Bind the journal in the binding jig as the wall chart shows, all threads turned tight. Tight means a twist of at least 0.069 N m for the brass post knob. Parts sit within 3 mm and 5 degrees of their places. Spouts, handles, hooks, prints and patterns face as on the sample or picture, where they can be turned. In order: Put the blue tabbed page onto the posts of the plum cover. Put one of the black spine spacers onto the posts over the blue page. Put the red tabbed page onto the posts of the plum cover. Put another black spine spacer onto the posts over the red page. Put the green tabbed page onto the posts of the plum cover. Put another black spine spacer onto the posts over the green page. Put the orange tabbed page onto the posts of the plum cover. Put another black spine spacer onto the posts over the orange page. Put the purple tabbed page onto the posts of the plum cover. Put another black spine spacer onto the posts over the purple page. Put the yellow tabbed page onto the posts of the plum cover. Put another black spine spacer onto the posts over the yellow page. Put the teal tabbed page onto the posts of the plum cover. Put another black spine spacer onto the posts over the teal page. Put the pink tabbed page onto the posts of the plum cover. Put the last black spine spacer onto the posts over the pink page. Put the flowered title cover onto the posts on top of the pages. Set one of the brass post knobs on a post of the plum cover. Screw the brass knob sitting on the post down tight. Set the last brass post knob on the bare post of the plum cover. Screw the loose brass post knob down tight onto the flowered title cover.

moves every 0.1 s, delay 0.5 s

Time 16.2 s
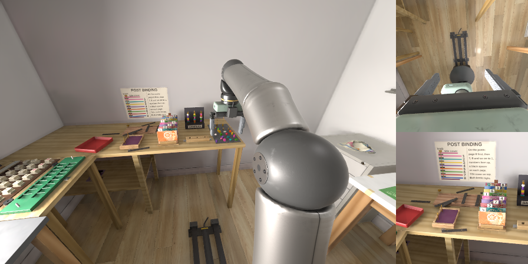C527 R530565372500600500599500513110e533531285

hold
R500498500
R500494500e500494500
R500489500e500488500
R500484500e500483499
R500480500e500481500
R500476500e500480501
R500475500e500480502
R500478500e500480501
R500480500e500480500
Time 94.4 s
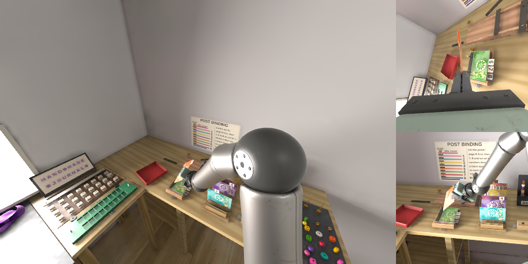C527 R480639388458553573570570489002e529536298

R497521509500499518500
R497520507500499516500
R498515506499500512500
R499510504499500508500
R499505502500499504500
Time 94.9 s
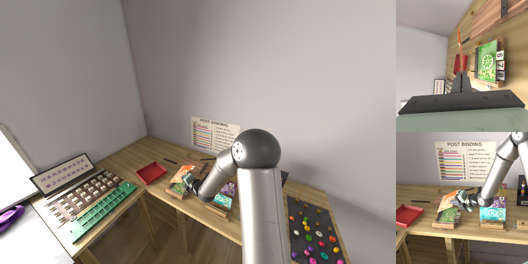C527 R477650393441533574540591490002e535549319

hold
R500500499500500500500
hold
hold
R500502500
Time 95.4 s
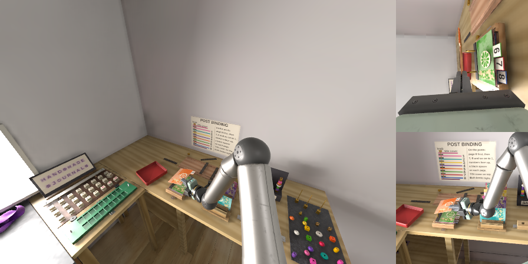C527 R476658396435522573521597490002e541561332

R500504501501500500500
R501507501502500499500
R501508501
R500507500
R500507500
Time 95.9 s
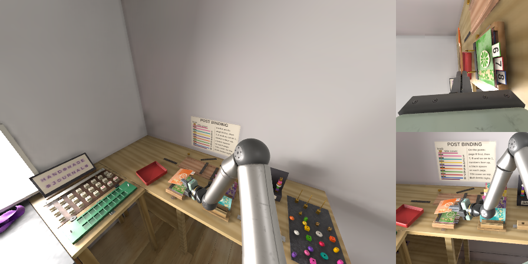C527 R476658396435521573520597490002e541561332

R500507500
R500506501500500499500
R500505500
R500504500
hold
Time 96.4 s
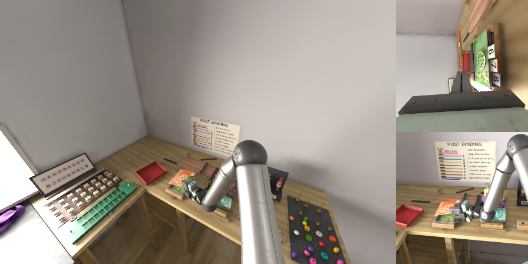C527 R476661396435521573521597491002e541565335

hold
hold
R500502500499500499500
R500504500
R500507500
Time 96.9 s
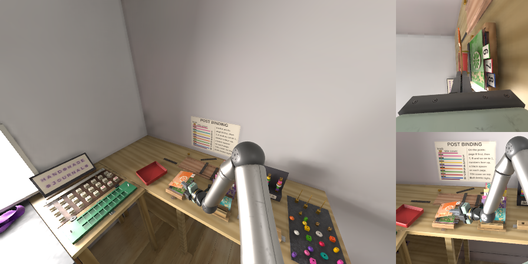C527 R476664396435521573522597491002e540567336

R500510500499500499500
R500509500499500498500
R500505500
R500502500
hold
hold
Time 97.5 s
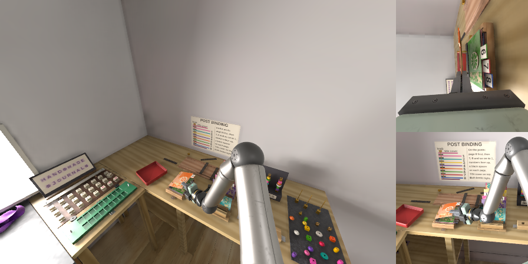C527 R476667396435523573523597491002e540568337

R500500500500500500532
hold
hold
hold
hold
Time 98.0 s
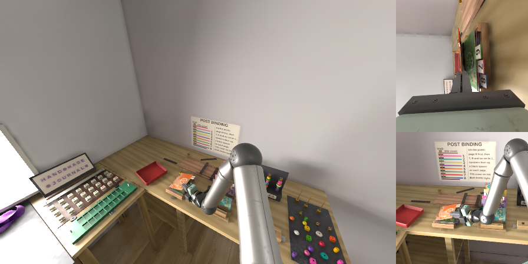C527 R476669396436524573525596490002e540569338

R501500499498500499500
R502500498495501499500
R504500497490502498500
R506501495486502497500
R507500493485502495500
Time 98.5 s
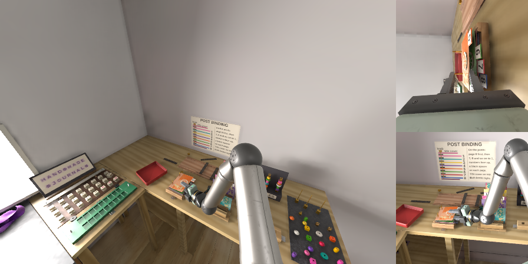C527 R476669396436524573525596490034e540569338

R508498492485502493500
R508493491486501491500
R508489492488500489500
R505485499493499488500
R501483508497498488519
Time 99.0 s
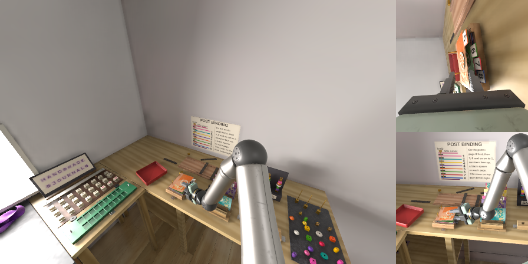C527 R479669394440541568529591470034e540561331

R496484519501496488500
R492487528505495487500
R488492536506495486500
R484496539506494486500
R483499541506494486500
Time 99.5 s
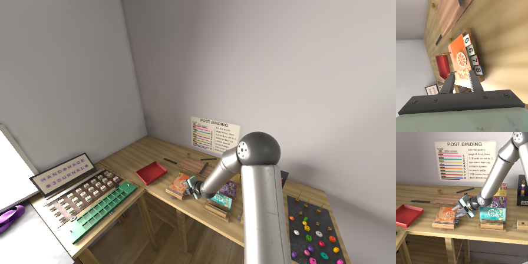C527 R482662393451564559546577456048e538548318

R482502542506494486500
R480505542506494485500
R482508543506494485500
R481509542507493485500
R482511541507493485500
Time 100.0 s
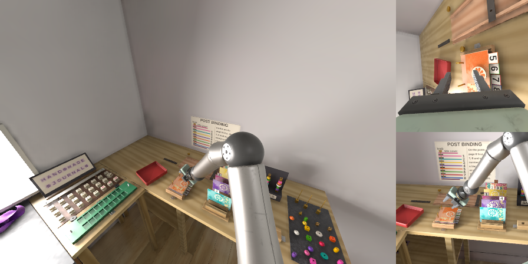C527 R475658412461569561569566469053e525551321

R482513540507492485500
R483515539507492485500
R484516538508492486500
R483517537508492486500e483545518
R485518536508492486500e488548518
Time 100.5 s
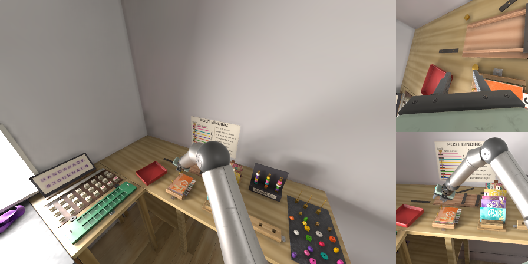C527 R463663437474571566589543488053e508566331

R486518534508492487500
R486518531508492488500
R488517528508492489500
R491513521506494491500
R496509514504496494500
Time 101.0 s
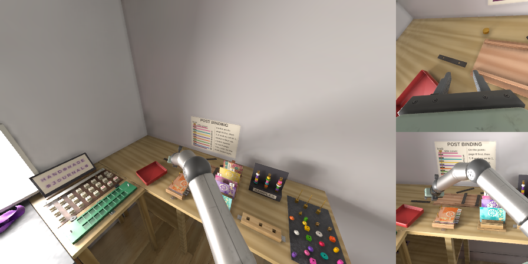C527 R454672457483567572598518507053e499589341

R499504507
hold
hold
hold
hold
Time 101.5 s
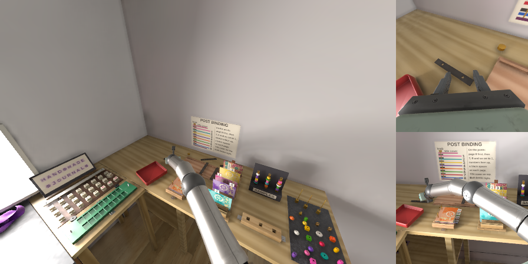C527 R449679469485562577598500519053e496614346

hold
R499503501
R499506501
R499509501
R498508500499500500496
R497506497496500499500
R498504493494499499496
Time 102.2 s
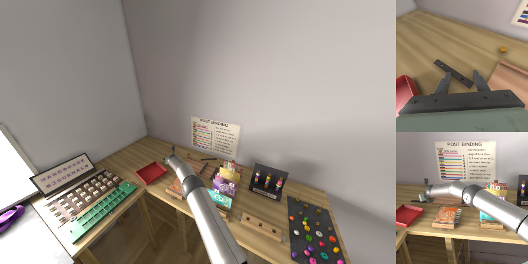C527 R449679469485562577598500519053e496616346

R497501489493497499500
R496501487492496498495
R495502488492496498500
R494501489493496498494
R492501489495496499500
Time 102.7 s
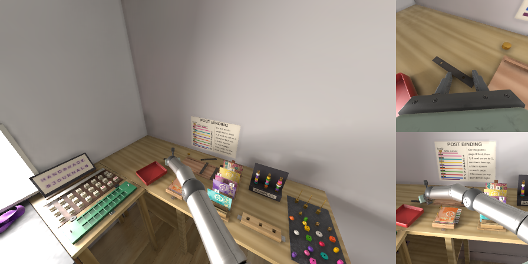C527 R448682468485565574598500519045e496621347

R491501489496496499496
R491501490496496499500
R490501492496496499500
R492501494498497499500
R494501496499498500500
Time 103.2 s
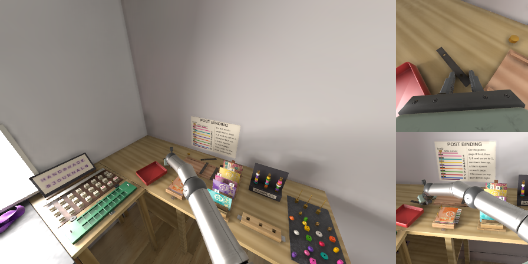C527 R445683462483575564596500526034e497618347

hold
R499501499
hold
hold
hold
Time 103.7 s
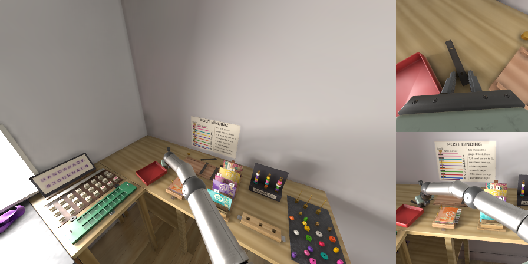C527 R441683458480579559595500533029e497618347

R500501500500497500496
R499501499499494500500
R499501498499490500500
R499501498500488500500
R499501499500489500500
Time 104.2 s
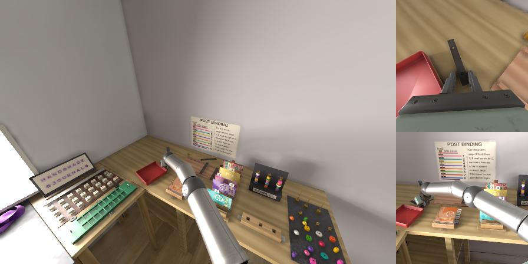C527 R441683457479579558594500533030e497617347

R500501500499492500500
R500501500500496500488
hold
hold
hold
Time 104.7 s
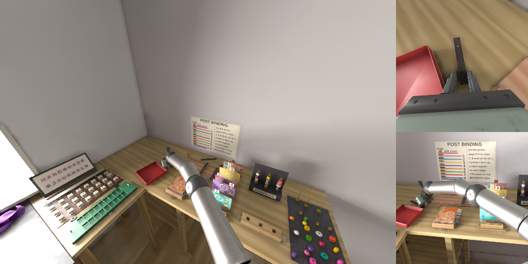C527 R440683457469579553586500550026e501617348

hold
R501501501500500500494
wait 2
R501498501
R501496500
R501491500499503500500
R501487500499505499500
R501487499499509499500
R502488497499512499500
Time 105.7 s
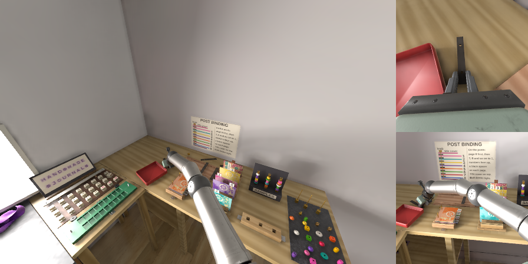C527 R440683456468579552585500552019e502617349

R503489494499514499500
R504489492499515499500
R504488487499515499500
R505487481499515499500
R507486473499515499500
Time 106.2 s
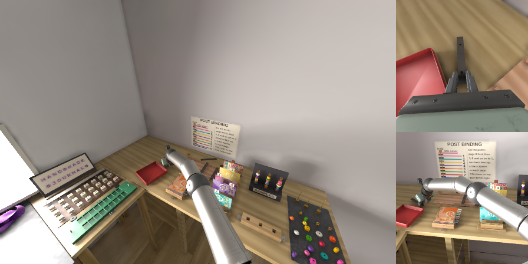C527 R440677456474580554590500543019e499612347

R509487467499515499500e492457481
R511487463499516499500
R512489460499516499500
R512491458500516499500
R514492457501516499500
